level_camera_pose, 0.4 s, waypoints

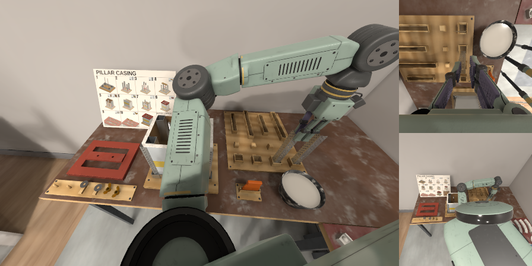R 333 325 302, 0 100 0, -8 0 -100, 18. Base. Head -17 47. Camera 529, 0 73 68, 100 0 0
R583581326500600500492500400018 B500500500 E500500

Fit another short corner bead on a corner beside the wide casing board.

R583581326500600500493500400000
